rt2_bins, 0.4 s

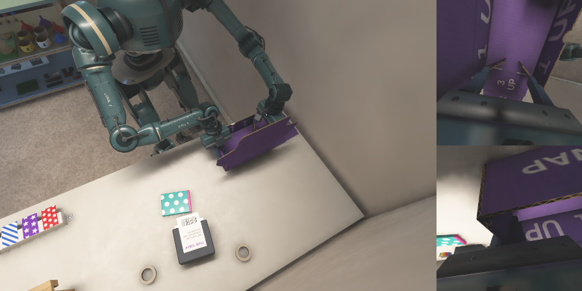R 486 -89 35, 49 -16 -86, 33 95 1, 15. L 542 109 85, -2 -10 -99, -94 33 -1, 81. Base. Camera 736 -440 915, -29 38 -88, 74 67 4

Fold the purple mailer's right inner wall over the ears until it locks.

0 128 128 125 128 129 127 235 128 129 128 128 128 128 63 128 128 128
